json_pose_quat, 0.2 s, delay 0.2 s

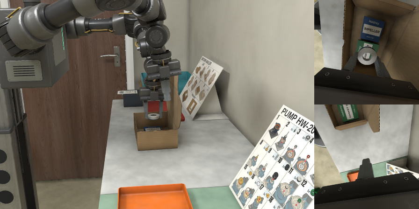R 527 -252 251, 14 0 -99, 99 3 14, 0. L 496 -23 111, -1 0 -100, 100 3 -1, 49. Base. Camera 402 -1291 536, 8 96 -28, 100 -9 -2
{"right": {"position": [0.527, -0.252, 0.251], "rotation": [0.049, 0.694, 0.717, 0.050], "gripper": 0.000}, "left": {"position": [0.496, -0.023, 0.111], "rotation": [0.002, -0.695, -0.719, 0.002], "gripper": 0.049}, "base": [0.000, 0.000, 0.000]}

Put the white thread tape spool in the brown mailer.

{"right": {"position": [0.527, -0.251, 0.251]}, "left": {"position": [0.500, -0.034, 0.035], "rotation": [-0.002, -0.695, -0.719, 0.002], "gripper": 0.039}}
